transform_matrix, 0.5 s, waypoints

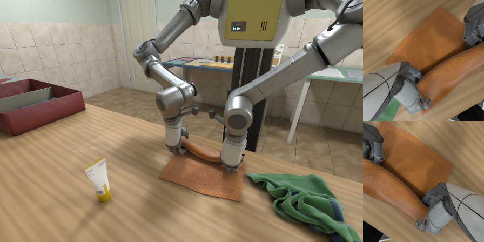R 481 -120 43, -77 -2 -64, 64 2 -77, 34, tips 14 26 134, 25 76 135, 7 75 135, -12 76 131. L 477 75 43, -77 -2 -64, -64 -1 77, 33, tips 15 -26 134, 25 -76 135, 6 -76 135, -11 -76 132. Base. Camera 1045 192 473, -77 -45 -45, -50 86 -1
right matrix: -0.024 0.641 -0.767 0.481 1.000 0.019 -0.015 -0.120 0.005 -0.767 -0.642 0.043; gripper: 0.034; thumb: 0.014 0.026 0.134; index: 0.025 0.076 0.135; middle: 0.007 0.075 0.135; ring: -0.012 0.076 0.131
left matrix: 0.025 -0.640 -0.768 0.477 -1.000 -0.014 -0.021 0.075 0.003 0.769 -0.640 0.043; gripper: 0.033; thumb: 0.015 -0.026 0.134; index: 0.025 -0.076 0.135; middle: 0.006 -0.076 0.135; ring: -0.011 -0.076 0.132
base: 0.000 0.000 0.000

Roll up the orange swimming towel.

right matrix: -0.024 0.645 -0.764 0.490 1.000 0.017 -0.017 -0.120 0.002 -0.764 -0.645 0.044; gripper: 0.033; thumb: 0.015 0.026 0.134; middle: 0.006 0.075 0.135
left matrix: 0.025 -0.645 -0.764 0.486 -1.000 -0.016 -0.019 0.075 0.001 0.764 -0.645 0.044; gripper: 0.032; index: 0.024 -0.074 0.135; middle: 0.006 -0.074 0.135; ring: -0.011 -0.075 0.131
